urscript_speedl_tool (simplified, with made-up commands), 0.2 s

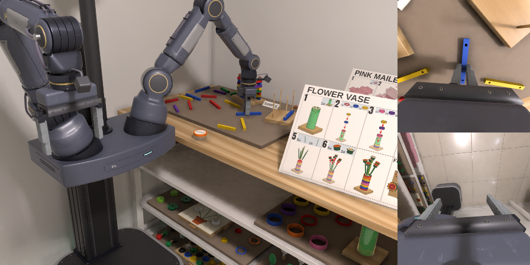R -268 337 745, 0 100 0, -71 0 -70, 110. L 216 573 1585, 0 100 1, 10 1 -99, 11. Base. Camera 1426, 0 39 92, 100 0 0

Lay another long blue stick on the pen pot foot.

right: speedl(in_tool([0.001, -0.002, 0.000, 0.00, 0.00, 0.00]), a=5)
right: rq_move(0)
left: speedl(in_tool([0.006, 0.001, -0.060, 0.00, -0.01, -0.13]), a=5)
left: rq_move(233)
set_base([0.000, 0.000, 0.00])
